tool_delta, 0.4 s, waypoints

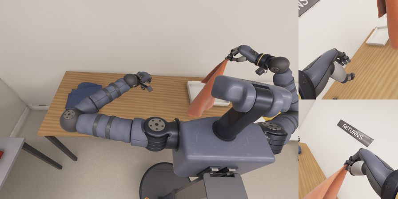R 470 509 680, -38 79 48, -49 -61 62, 0, tips 14 45 124, 22 53 127, 3 45 123, -13 47 121, -28 49 109. L 30 723 652, 13 97 22, -47 26 -84, 39, tips 15 -20 125, 21 -74 126, 4 -74 126, -12 -75 122, -27 -77 109. Base. Camera 1152, 5 80 60, 100 -7 0

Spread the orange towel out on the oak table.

R500516478t506536479i496474487m502495496r500500500l500500500 L500493473500500500499t500500500i500500500m500500500r500500500l500500500
